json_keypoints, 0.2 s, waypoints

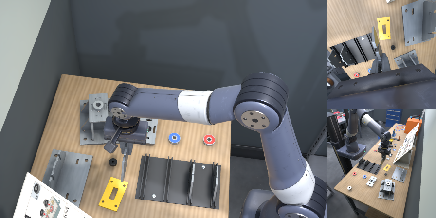R 525 -116 994, -1 1 -100, 100 -1 -1, 6. Base. Camera 413 516 2092, 2 -58 -81, -99 -11 6
{"arm": {"points": [526.1, -117.3, 1114.3, 512.2, -116.2, 994.4, 538.0, -116.4, 994.2]}, "base": [0.0, 0.0, 0.000]}

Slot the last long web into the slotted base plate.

{"arm": {"points": [579.0, -107.2, 1114.6, 568.1, -106.1, 994.6, 588.1, -106.4, 994.5]}, "base": [0.1, 0.0, 0.000]}
